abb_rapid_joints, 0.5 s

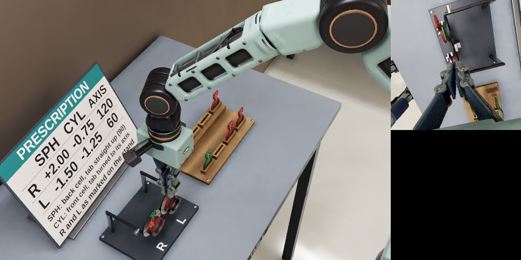R joints -19 39 1 91 0 49 -69, 542 181 132, 0 1 -100, 100 -2 0, 2. Torso joints 441. Base. Camera 139 723 1044, 35 -58 -74, -86 -51 -2
MoveAbsJ [-18.6,39.2,1.0,91.4,-0.4,49.2,-69.0], vmax, fine, tool0;
g_MoveTo 1.9;
Set_torso [441.2];
Set_base [0.0,0.0,0.0];

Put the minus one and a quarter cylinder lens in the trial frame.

MoveAbsJ [-18.6,39.1,1.0,91.6,-0.4,49.1,-69.0], vmax, fine, tool0;
g_MoveTo 12.0;
